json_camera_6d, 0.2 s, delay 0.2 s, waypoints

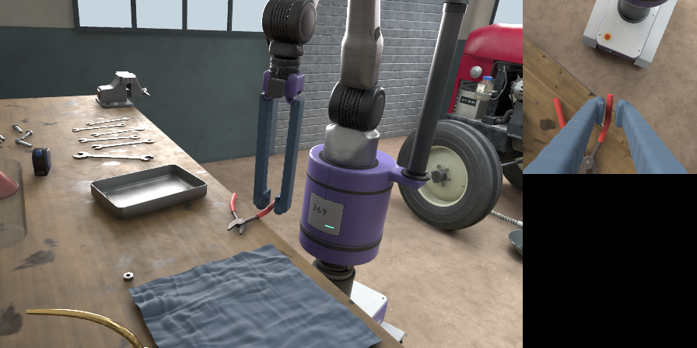R 26 64 1006, -7 92 39, 90 23 -36, 21. Camera 472, 7 -92 -39
{"arm": {"position": [0.026, 0.064, 1.006], "rotation": [0.419, -0.329, 0.846, 0.905, 0.227, -0.360], "gripper": 0.021}}

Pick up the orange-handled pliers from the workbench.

{"arm": {"position": [0.025, 0.068, 1.007], "rotation": [0.418, -0.330, 0.846, 0.905, 0.226, -0.359], "gripper": 0.021}}
